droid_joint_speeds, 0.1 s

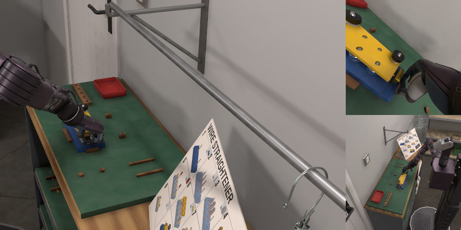R joints 80 78 -123 127 14 -48 92, 384 -278 42, 0 4 -100, 100 -9 0, 0, tips 15 33 90, 16 43 91, 5 36 59, -8 34 53, -18 33 48. Torso joints 673. Base. Camera -47 -1505 841, 44 76 -47, 87 -48 3

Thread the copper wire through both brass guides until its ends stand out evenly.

[0.02, 0.04, 0.00, 0.01, 0.02, 0.02, -0.03, 1.00, 0.000, 0.000, 0.000, 0.000, 0.000, 0.000, 0.000, 0.000, 0.000, 0.000, 0.000, 0.000, 0.000, 0.000, 0.000, 0.000, 0.000, 0.000, 0.00]
